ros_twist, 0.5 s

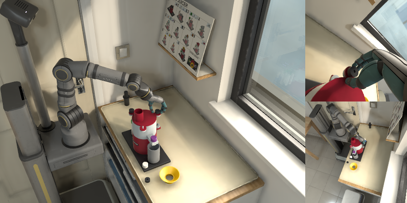R 444 -186 234, -1 0 -100, 94 -33 -1, 29, tips 13 19 105, 17 61 106, 4 60 105. Base. Camera -64 -1180 1177, 34 70 -62, 90 -44 0

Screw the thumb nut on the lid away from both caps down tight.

twist: {linear: {x: 0.000, y: -0.001, z: -0.001}, angular: {x: 0.01, y: 0.00, z: 2.01}}
gripper: {position: 0.029}
thumb: {thumb_x: 0.000, thumb_y: 0.000, thumb_z: 0.000}
index: {index_x: 0.000, index_y: 0.000, index_z: 0.000}
middle: {middle_x: 0.000, middle_y: 0.000, middle_z: 0.000}
cmd_vel: {linear: {x: 0.000, y: 0.000}, angular: {z: 0.000}}
